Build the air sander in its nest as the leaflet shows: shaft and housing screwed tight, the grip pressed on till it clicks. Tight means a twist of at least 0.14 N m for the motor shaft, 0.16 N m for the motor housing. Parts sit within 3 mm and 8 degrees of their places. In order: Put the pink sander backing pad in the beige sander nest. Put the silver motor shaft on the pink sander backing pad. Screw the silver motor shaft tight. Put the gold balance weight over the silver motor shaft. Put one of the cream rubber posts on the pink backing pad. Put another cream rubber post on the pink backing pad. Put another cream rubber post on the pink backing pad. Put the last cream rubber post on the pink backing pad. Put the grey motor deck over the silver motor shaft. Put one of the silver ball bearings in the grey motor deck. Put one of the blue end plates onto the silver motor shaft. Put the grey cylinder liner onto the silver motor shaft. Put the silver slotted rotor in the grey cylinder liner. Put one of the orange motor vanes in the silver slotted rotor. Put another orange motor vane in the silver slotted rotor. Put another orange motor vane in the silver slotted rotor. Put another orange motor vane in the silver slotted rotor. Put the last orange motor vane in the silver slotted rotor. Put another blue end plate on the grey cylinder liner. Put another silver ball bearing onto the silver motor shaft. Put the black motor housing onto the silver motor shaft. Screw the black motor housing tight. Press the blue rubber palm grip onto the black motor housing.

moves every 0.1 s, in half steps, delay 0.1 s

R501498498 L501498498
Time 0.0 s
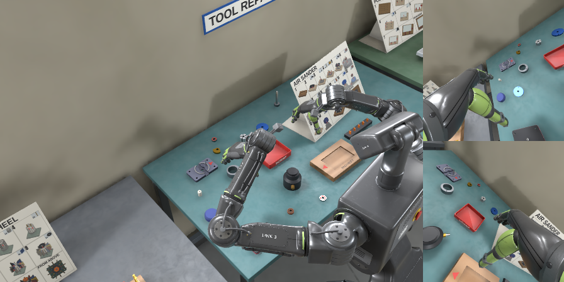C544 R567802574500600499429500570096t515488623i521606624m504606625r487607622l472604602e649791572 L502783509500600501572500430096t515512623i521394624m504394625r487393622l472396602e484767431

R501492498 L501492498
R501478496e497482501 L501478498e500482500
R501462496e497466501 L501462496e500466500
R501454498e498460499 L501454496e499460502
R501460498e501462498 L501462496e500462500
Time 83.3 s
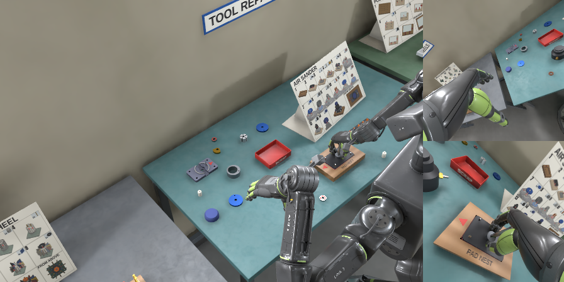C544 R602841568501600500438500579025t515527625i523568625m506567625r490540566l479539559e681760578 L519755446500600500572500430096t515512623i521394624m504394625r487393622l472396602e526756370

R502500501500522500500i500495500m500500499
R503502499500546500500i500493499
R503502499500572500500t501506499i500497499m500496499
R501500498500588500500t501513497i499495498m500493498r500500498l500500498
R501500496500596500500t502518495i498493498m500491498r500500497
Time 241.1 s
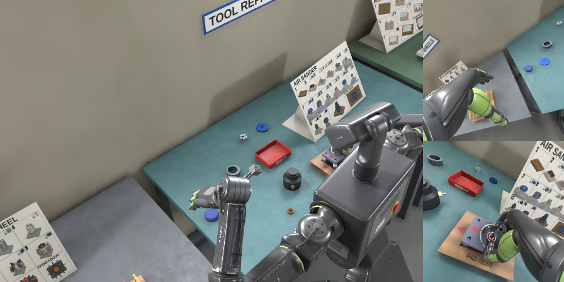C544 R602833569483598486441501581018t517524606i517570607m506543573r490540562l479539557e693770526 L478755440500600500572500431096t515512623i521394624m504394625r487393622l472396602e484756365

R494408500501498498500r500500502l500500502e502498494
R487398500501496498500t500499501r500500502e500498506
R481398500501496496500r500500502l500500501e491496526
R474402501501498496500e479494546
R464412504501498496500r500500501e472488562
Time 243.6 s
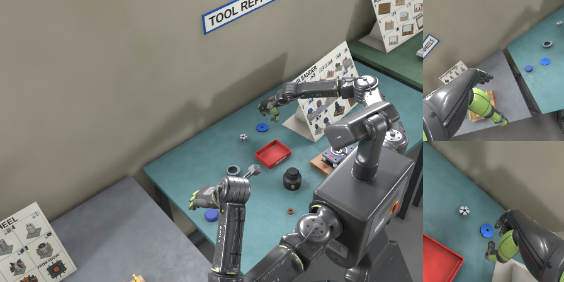C544 R532832621500600497433502574020t517523607i517572608m506543575r490540566l478539560e618765576 L478755440500600500572500431096t515512623i521394624m504394625r487393622l472396602e485756365

R477566553
R487552538
R496538522
R503520510
hold
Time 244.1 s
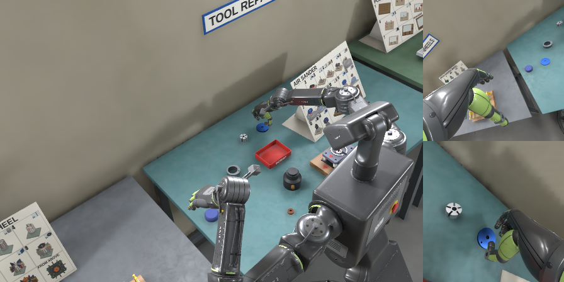C544 R527845630501600499432501574020t517523607i517572608m506543575r490540566l478539560e607773574 L477755440500600500572500431096t515512623i521394624m504394625r487393622l472396602e485756365

R504500501503500499500
hold
hold
Rt500498502i500502504m500500502
Rt501492511i500511513m499502517
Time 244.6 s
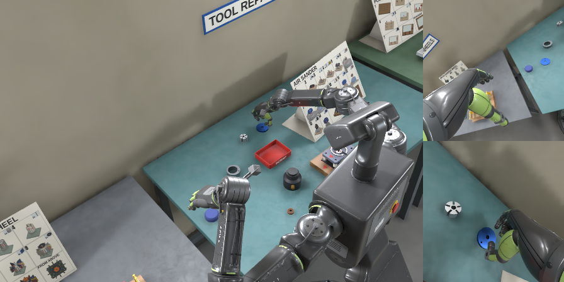C544 R528845630501600500432501574020t517522607i516572609m506543575r490540566l478539560e606773574 L477755440500600500572500431096t515512623i521394624m504394625r487393622l472396602e485756365

Rt501480517i501524517m498522540
Rt501472513i506526511m499545544
Rt500475505i507517503m501554531
Rt498486500m502542511
Ri502504500m501522501
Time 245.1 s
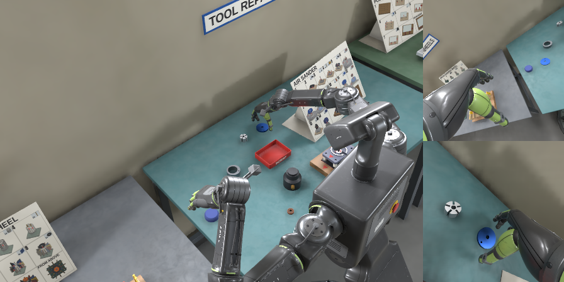C544 R528845630501600500432501574095t517490624i523602625m506598626r490540566l478539560e606773574 L478755440500600500572500431096t515512623i521394624m504394625r487393622l472396602e485756365

Rt498498499i501503500
Ri501503499
hold
Ri500501500
hold
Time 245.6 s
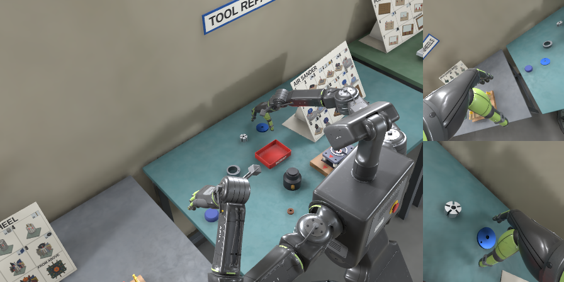C544 R528845630501600500432501574096t515488623i524603625m506606625r490540566l478539560e606773574 L478755440500600500572500431096t515512623i521394624m504394625r487393622l472396602e485756365

hold
Rt500504501i500497501m500497500
Rt500518502i500486501m500488500
Ri500486501m500488500
Rt500513500i500490499m500488500
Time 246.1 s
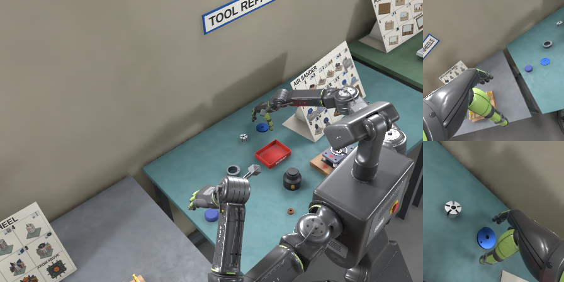C544 R528845630501600500432501574077t515502625i524593626m506596625r490540566l478539560e606773574 L478755440500600500572500431096t515512623i521394624m504394625r487393622l472396602e485756365

R502504501499500502500t500511499i500490499m500488500
R501512503501500503500t500506500i500488500m500488500
R501510503501500503500t500507500i500494500m500489500
Ri500495500m501495500
Ri500499500m501500500
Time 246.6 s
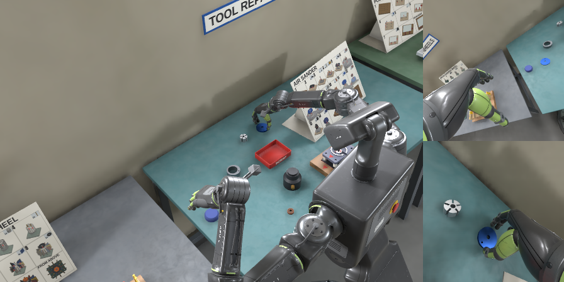C544 R528847631500600500432500574053t515513624i524581625m506580625r490540566l478539560e606774574 L477755440500600500572500431096t515512623i521394624m504394625r487393622l472396602e485756365

Rt500509499i500494500m500497499r500500498l501500498
Rt500502500i500498500m500498500r500500499l501500500
Rt500507500i500496500m500494500r500500498l501500498
Rt500496500i500502500m500501500r500500501l500500501
R503496497
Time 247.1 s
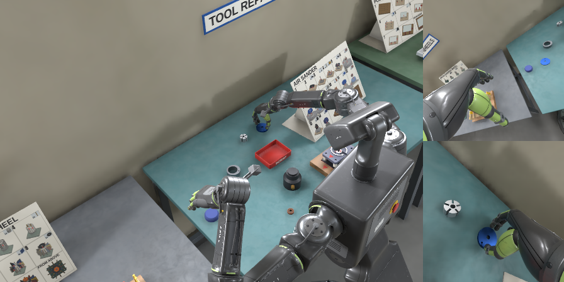C544 R527847631500600500432500574041t515520624i524576625m506576625r490540565l479539558e606774574 L478755440500600500572500431096t515512623i521394624m504394625r487393622l472396602e485756365

hold
hold
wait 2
R502502501
R502508501
R501510498
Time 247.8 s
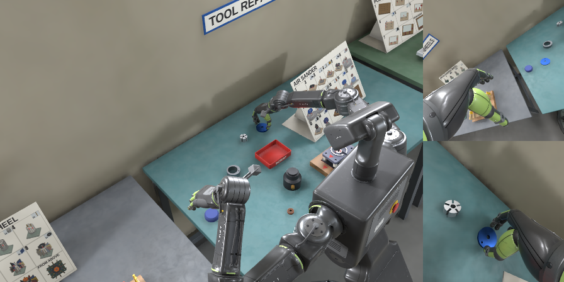C544 R528848631500600500432500574049t515515624i524579625m506579625r490540566l479539560e605775574 L478755440500600500572500431096t515512623i521394624m504394625r487393622l472396602e485756365

R501510498
R501508498
R503496499t500500501
R503496499
hold
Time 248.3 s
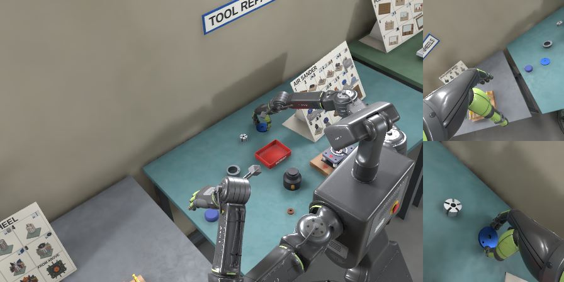C544 R527848631500600500432500574049t515515624i524579625m506579625r490540566l479539560e605775573 L478755440500600500572500431096t515512623i521394624m504394625r487393622l472396602e485756365

hold
hold
Rt500501500
Rt500505500i500495500m500496501
hold
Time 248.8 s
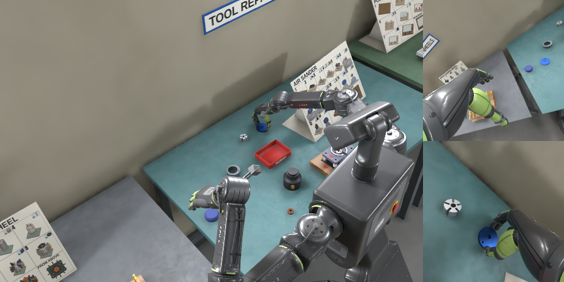C544 R527848631500600500432500574049t515514625i524579625m506579625r490540566l479539560e605775573 L478755440500600500572500431096t515512623i521394624m504394625r487393622l472396602e485756365

Rt500505500i500495500m500495500
Rt500505500i500495500m500498500
R503502499t500505500i500495500m500500499
R503504499t501505500i500495500
R503506499t501506500i500500499
